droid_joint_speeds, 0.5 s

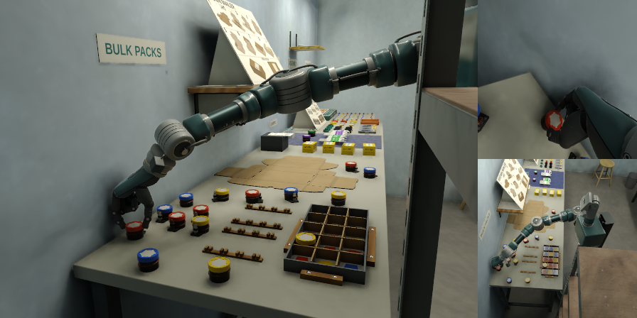R joints 78 5 -101 41 -118 44 -134, 762 9 37, 2 -5 -100, 99 11 2, 21, tips 15 21 124, 15 71 125, 6 43 66, -10 40 58, -21 40 53. Torso joints 695. Base. Camera 427 739 367, 11 -97 -23, -99 -11 -3

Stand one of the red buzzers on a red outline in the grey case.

[0.20, 0.20, -0.02, 0.53, -0.08, 0.24, 0.29, 0.93, 0.000, -0.004, 0.002, -0.002, 0.006, 0.002, 0.000, 0.002, -0.001, -0.002, 0.001, -0.001, -0.001, 0.002, -0.002, 0.000, 0.000, 0.000, 0.000]
